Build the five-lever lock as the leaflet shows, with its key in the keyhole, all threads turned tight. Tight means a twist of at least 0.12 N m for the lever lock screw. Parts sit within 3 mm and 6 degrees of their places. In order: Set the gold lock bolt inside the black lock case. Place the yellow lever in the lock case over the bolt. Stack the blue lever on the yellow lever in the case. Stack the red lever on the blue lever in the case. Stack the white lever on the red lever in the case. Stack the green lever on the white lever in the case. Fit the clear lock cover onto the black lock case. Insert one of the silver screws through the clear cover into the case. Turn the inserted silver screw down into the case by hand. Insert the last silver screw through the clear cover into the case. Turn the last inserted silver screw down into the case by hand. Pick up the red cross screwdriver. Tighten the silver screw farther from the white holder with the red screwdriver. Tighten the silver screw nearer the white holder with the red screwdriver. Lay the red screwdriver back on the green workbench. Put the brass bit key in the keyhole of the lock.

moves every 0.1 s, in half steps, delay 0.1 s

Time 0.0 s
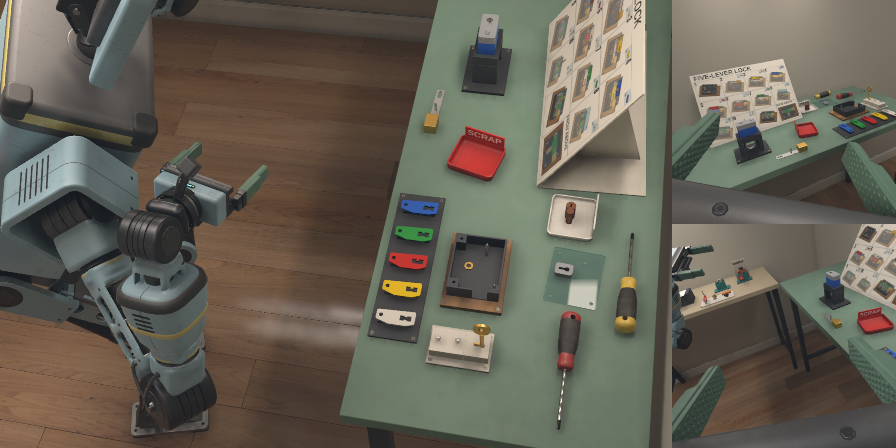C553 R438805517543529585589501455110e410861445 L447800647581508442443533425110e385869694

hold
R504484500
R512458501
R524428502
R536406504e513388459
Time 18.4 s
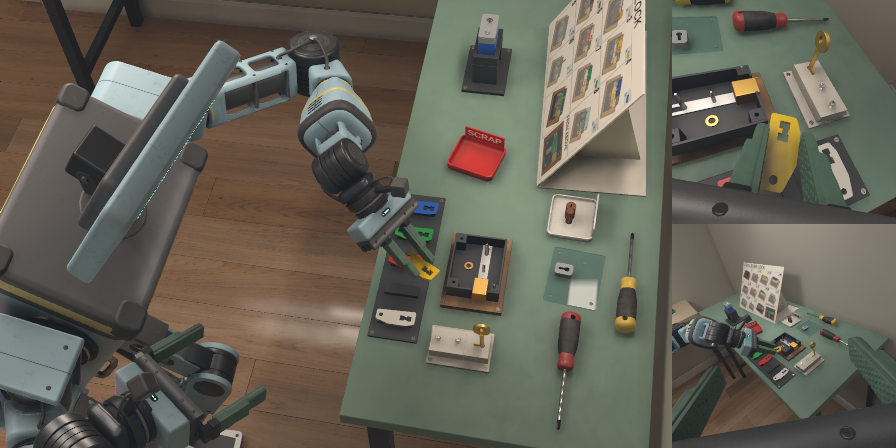C553 R450772410570529565568501427110e390825348 L512853494550565442424500435027e464833599

L549492513500552500500e500482504
L547498515500550500500e506496494
L547504513500550498500e516514473
L547510513500552498500e527520454
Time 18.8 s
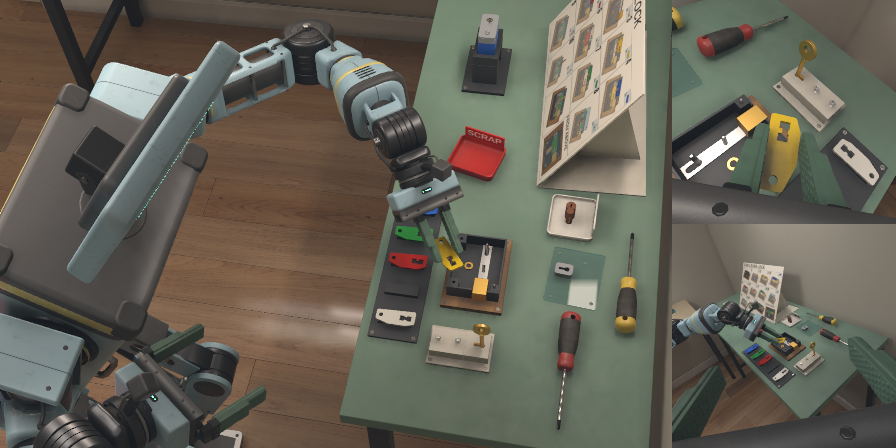C553 R450772410570529565568501427110e390825348 L521852496528565429407499463027e465830599

L543520513500554500500e530522442
L539524515500552500500
L533528514500548498500
L523524511500538498500
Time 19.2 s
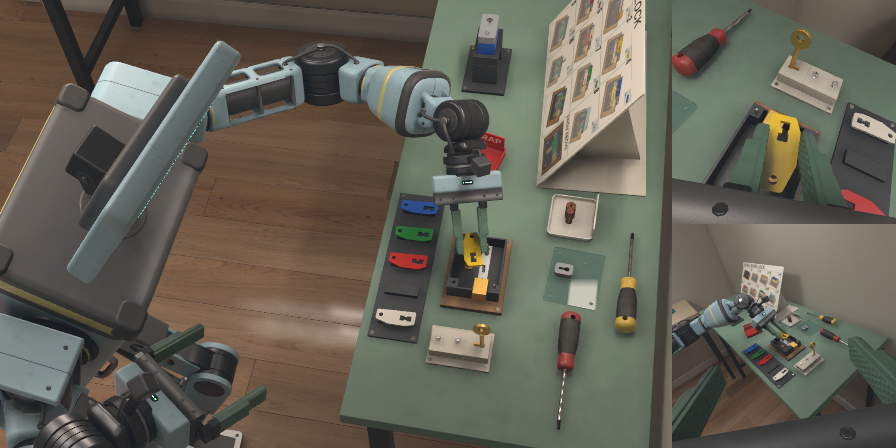C553 R450772410570530565568501427110e390825348 L531855499498564423400499501027e471834587

L514520507502526498500
hold
hold
L500502502500500500500
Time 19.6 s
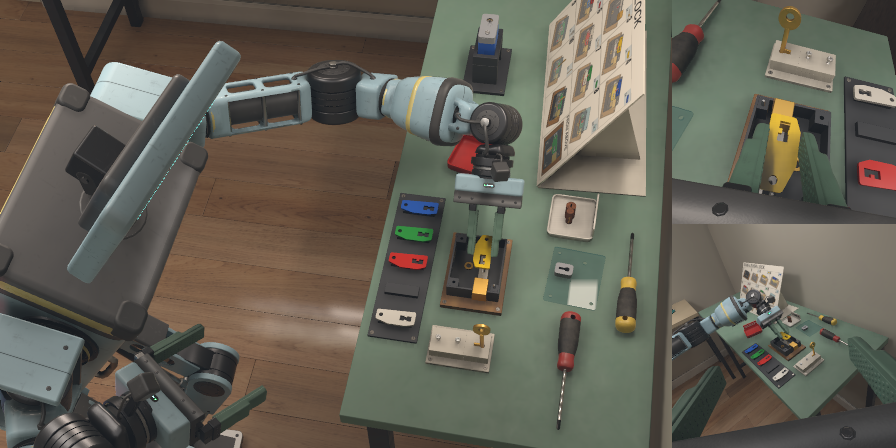C553 R450772410570530565568501427110e390825348 L534859500484564425402500522027e475834577

hold
hold
L502504498502498500500
L504508498
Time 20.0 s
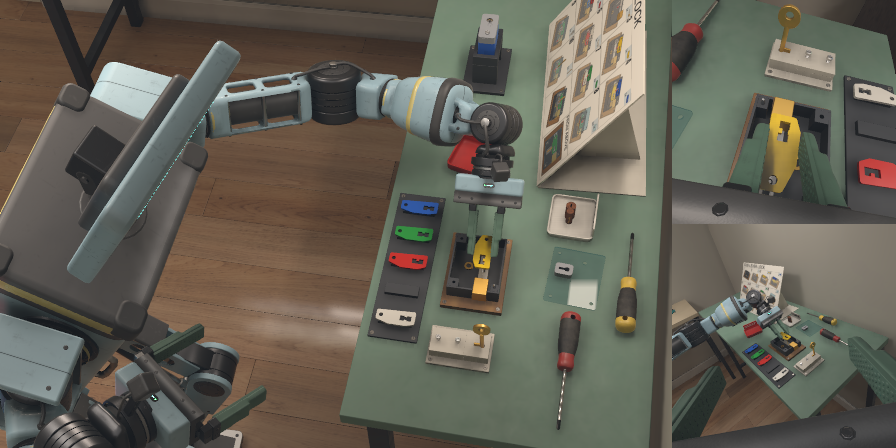C553 R450772410570530565568501427110e390825348 L534859501483564425402500522027e475834577

L504512498502498500500
L502518500
L500524500502500500500
L500530500
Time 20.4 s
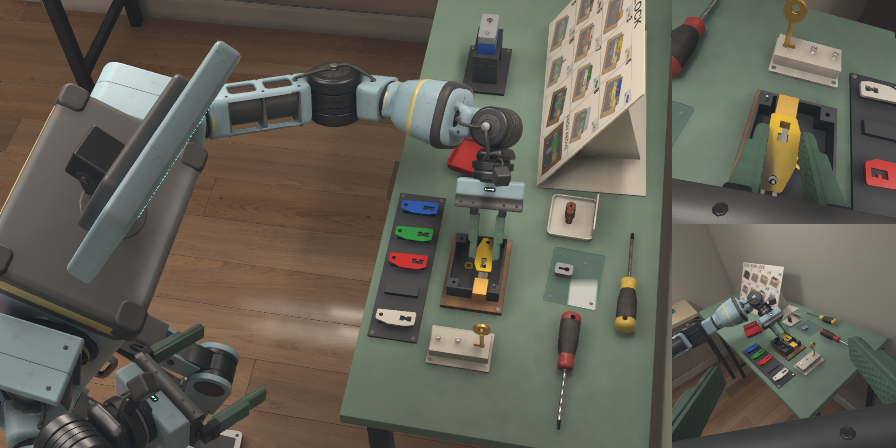C553 R450772410570530565568501427110e390825348 L535863500484565426402500521027e475835576

L500532500
L500530500
L500518500
L500508500
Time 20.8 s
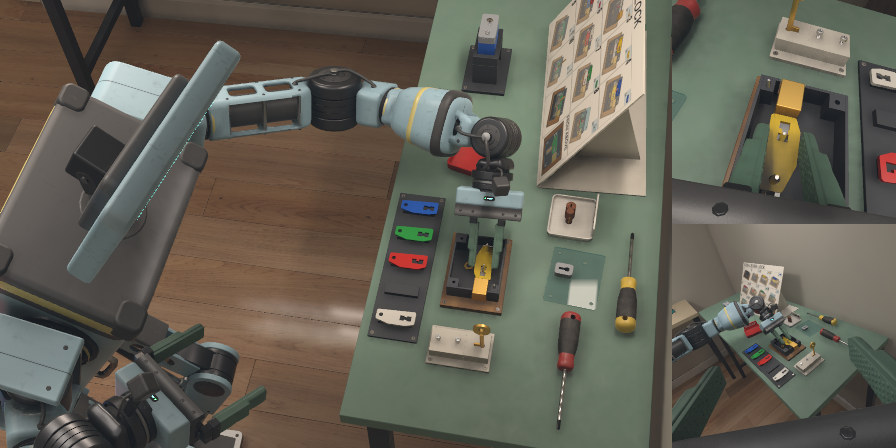C553 R450772410570530565568501427110e390825348 L535869500484565426402500521027e475838576

hold
hold
hold
L500502500500500500510
L500502500500500500506
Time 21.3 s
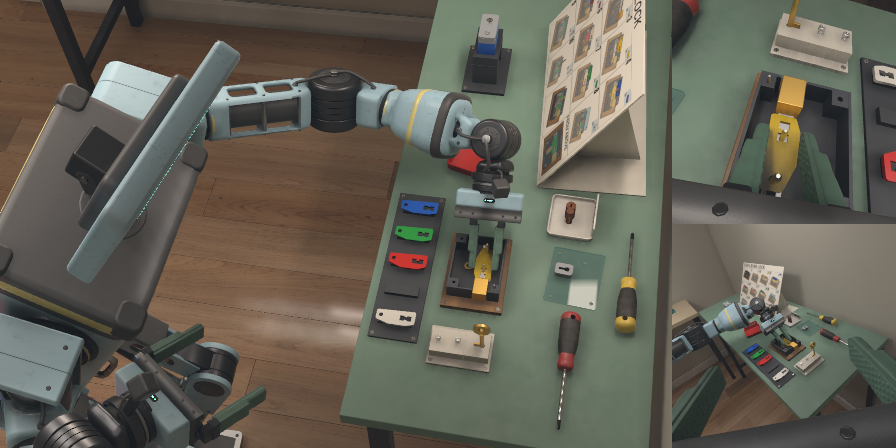C553 R450772410570529565568501427110e390825348 L535869500484565426402500521027e475838576

hold
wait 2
L498498500
L498484500
L498460500
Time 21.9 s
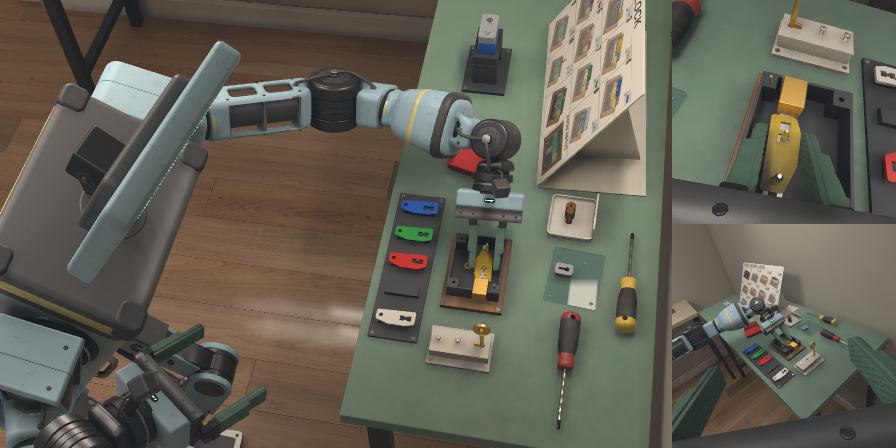C553 R450772410570530565568501427110e390825348 L535869500485566426402500520030e475838576

L496434504500490500500
L493430514500468500500
L486446525498452500500
L476462538498444500500
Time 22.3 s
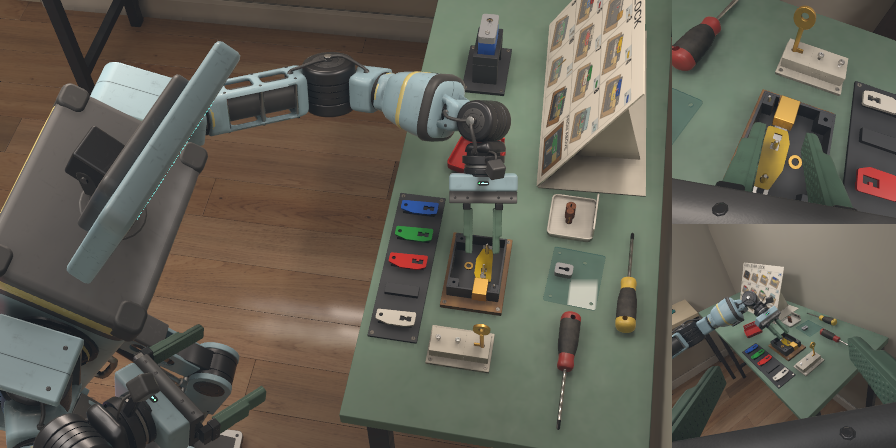C553 R450772410570529565568501427110e390825348 L534856503500566425400500500033e471834588

L469476546498440500511
L465486550498438500500
L461492553498438500500
L460500555498438500500
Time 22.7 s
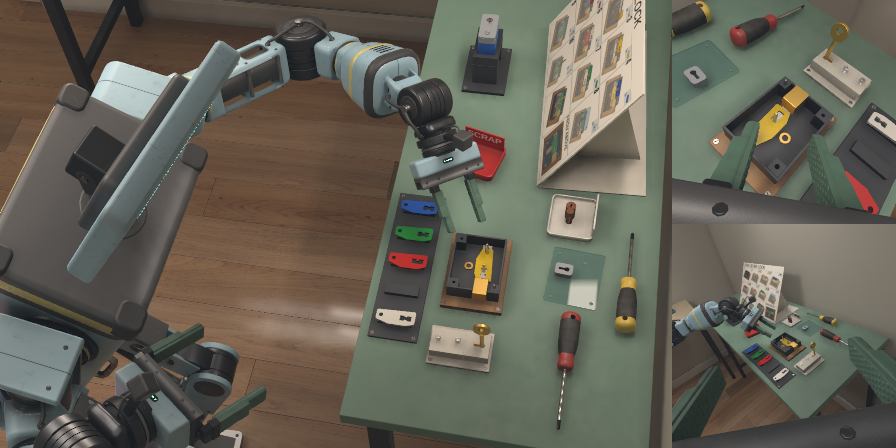C553 R450772410570529565568501427110e390825348 L527852514534565432410501456044e457830608

L460506555498438500500
L462514557498436500500
L462520559498434502500
L462528559498434500500
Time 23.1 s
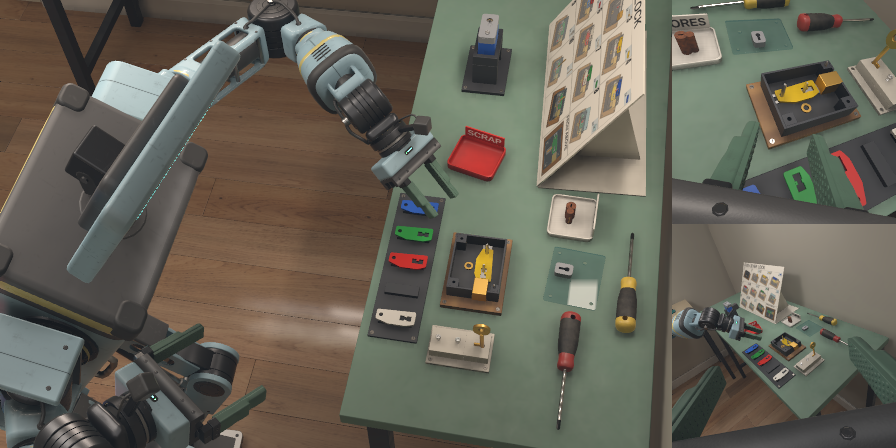C553 R450772410570529565568501427110e390825348 L519854525559565451436501423044e449828616

L466532554498436500500
L475528540498450500500
L488522525498466500500
L495514510500482500500
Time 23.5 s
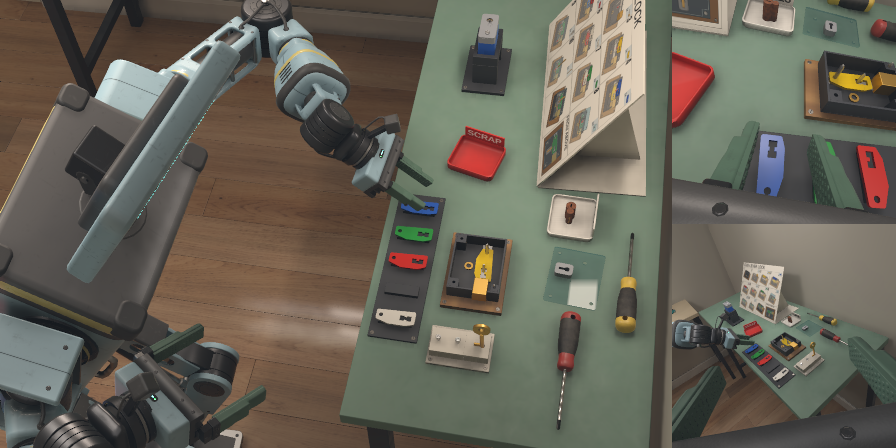C553 R450772410570529565568501427110e390825348 L512861535574564479474500404044e445831619

hold
L500500500
hold
L500502500
L500512500
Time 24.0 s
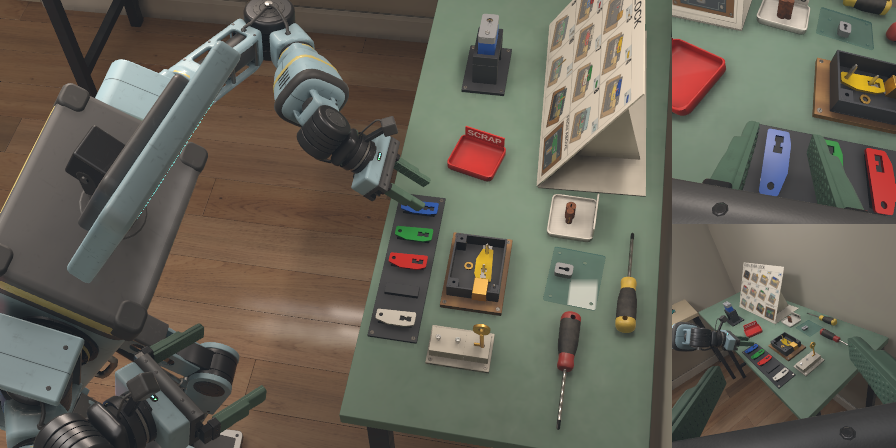C553 R450772410570529565568501427110e390825348 L512861536575564482476500403044e445831618

L500526500
L502536500500498500500
L500540500
L500528500
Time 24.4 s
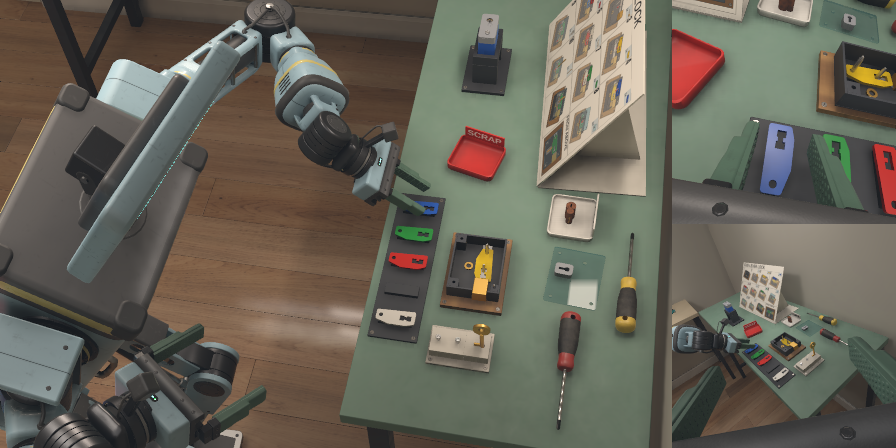C553 R450772410570529565568501427110e390825348 L512866536575564482477500403044e445833618

L500514500
L500506500
L500502500
hold
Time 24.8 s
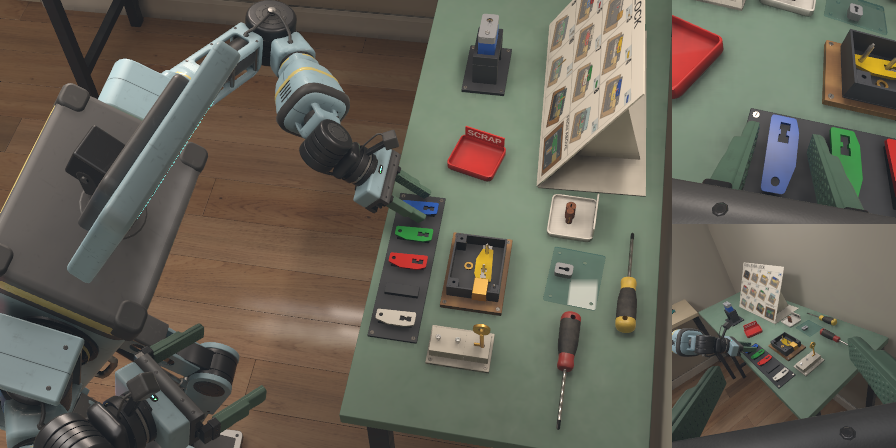C553 R450772410570530565568501427110e390825348 L512870536575564482477500403044e445835618

L500500500500500500460
L500500500500500500460
L500500500500500500460
L500500500500500500471
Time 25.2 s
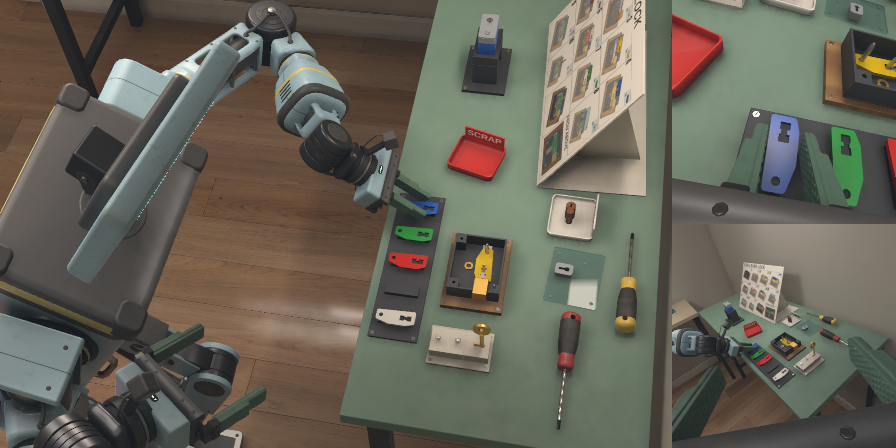C553 R450772410570529565568501427110e390825348 L512870536575564482477500403026e445835618

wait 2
L500494500
L500486498500502500500
L503462492500522500500
L507440482500542502500
